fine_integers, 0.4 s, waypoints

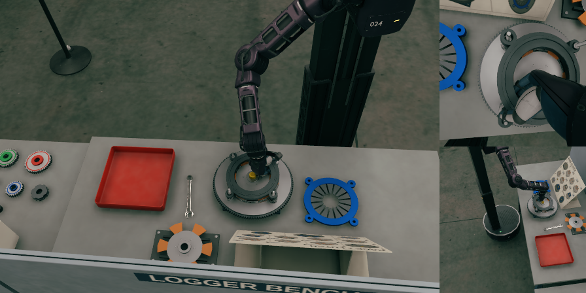R 303 -380 937, -40 63 -67, 41 -53 -74, 18, tips 12 10 104, 18 41 102, 4 40 100, -8 42 98, -18 32 46. Base. Camera 1069 -588 2170, -58 3 -81, 15 99 -7
30278,-37990,93731,-21982,-7206,2595,1767,1220,1044,10413,1785,4101,10196,415,4040,10021,-802,4191,9841,-1776,3210,4607,0,0,0

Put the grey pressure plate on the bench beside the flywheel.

30339,-38041,93639,-22541,-7295,2559,319,1504,4166,9803,1568,2655,9352,424,3584,9418,-855,3183,9094,-1776,3212,4600,-6,-1,-3
